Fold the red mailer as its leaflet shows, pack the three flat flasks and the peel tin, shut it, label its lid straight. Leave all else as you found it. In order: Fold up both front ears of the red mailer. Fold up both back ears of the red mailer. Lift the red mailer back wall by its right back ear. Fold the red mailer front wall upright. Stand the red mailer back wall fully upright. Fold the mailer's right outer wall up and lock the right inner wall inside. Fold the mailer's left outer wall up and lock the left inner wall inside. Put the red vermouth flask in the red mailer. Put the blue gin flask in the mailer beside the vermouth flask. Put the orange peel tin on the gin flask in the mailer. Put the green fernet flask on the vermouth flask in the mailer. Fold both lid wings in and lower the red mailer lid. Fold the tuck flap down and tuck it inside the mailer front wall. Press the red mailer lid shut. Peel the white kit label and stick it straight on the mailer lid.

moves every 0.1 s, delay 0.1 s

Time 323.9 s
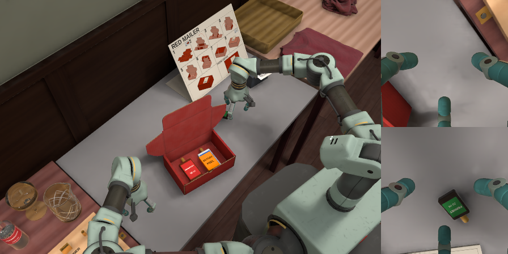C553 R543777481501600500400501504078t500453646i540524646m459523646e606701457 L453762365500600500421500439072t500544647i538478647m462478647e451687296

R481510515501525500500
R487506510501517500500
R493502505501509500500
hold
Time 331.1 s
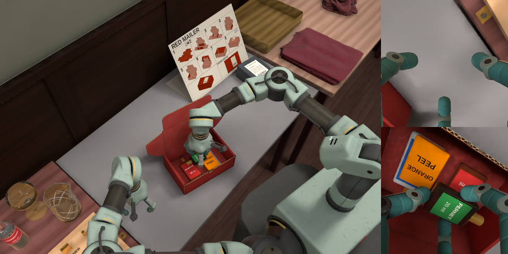C553 R504774417500600500416500446041t500473646i526515646m475514646e568699437 L453762365500600500421500439072t500544647i538478647m462478647e451687296

R489526493
R496523497
R500518499
R501512500i482493493m518494493
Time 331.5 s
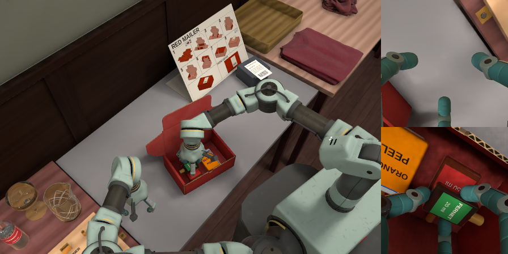C553 R499785414500600500416500446041t500473646i526515646m475514646e564706434 L453762365500600500421500439072t500544647i538478647m462478647e451687296

R501507500
hold
R502500499
hold
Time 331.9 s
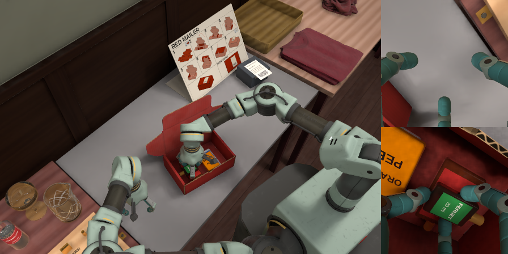C553 R499787414500600501416500446041t500473646i526515646m475515646e564708434 L453762365500600500421500439072t500544647i538478647m462478647e451687296

hold
hold
Rt500505498i491496497m509497497 Lt500495500i496502500m505503500
Rt500499500i499500500m501500500
Rt500498500i501501500m499501500 Lt500495500i496503500
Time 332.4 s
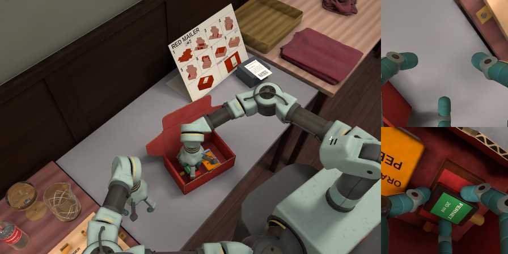C553 R499787414500600501416500446042t500473646i526515646m475515646e564708434 L453762365500600500421500439068t500542647i536479647m464479647e451687296

Rt500497500i502501500m498501500 Lt500495500i496503500m505503500
Rt500497500i503502500m497502500 Lt500494500i495503500m505503500
Rt500492500i506504500m494503500 Lt500496499i495502499m505503499
Rt500492501m494503500 Lt500486496i483510494m517510494
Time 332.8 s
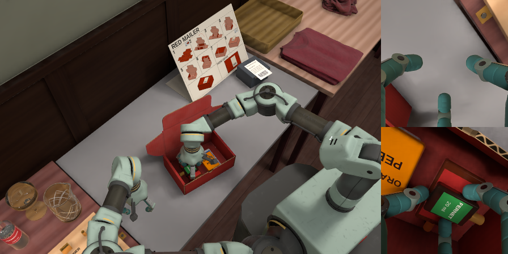C553 R499787414500600501416500446049t500469646i529517646m472517646e564708434 L453762365500600500421500439055t500535647i531482647m469482647e451687296

Ri503502500 Lt500499500i499500500m501500500
Ri501500500 Li502499501m497498501
hold
Rt500499500 Lm496498501
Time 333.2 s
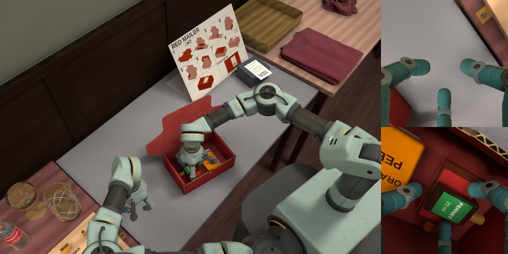C553 R499787414500600501416500446060t500462647i533520646m467519647e564708434 L453762365500600500421500439049t500533646i528484646m472484646e451687296

hold
R502494500 L502498501500502500500
R502486500 L502497503500507500500
R507474503 L503495506500514500500
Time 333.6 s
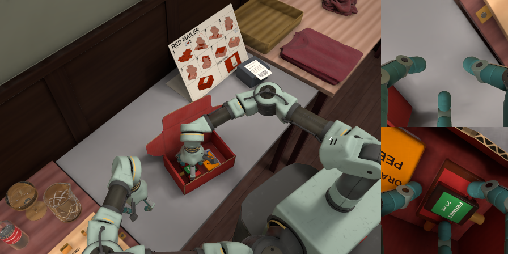C553 R499785414500600501416500446061t500461647i533519646m467520647e565707434 L453762365500600500419500441051t500533647i529483646m471483647e451687297

R515465506 L504494510500522500500
R527460513 L505492513500528500500e500492516
R538460518 L506491515500533500500e501489519
R546464522499497500500 L506491516500535500500
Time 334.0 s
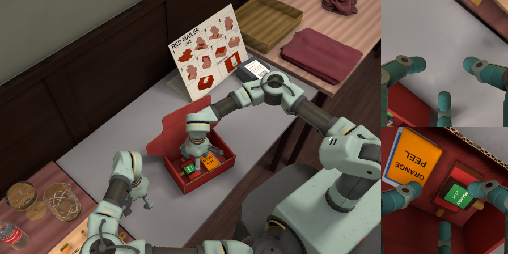C553 R507772418499600501416500446061t500461647i533519646m467520647e573696441 L454760370501600500404500471051t500533647i529483646m471483647e451684301

R547470523499491499500e541473525 L506491516500535501500
R544476523500484499500 L505491516501535501500
R538482522500476499500 L505491515501535500500
R534486521500469500500 L505491515500536500500
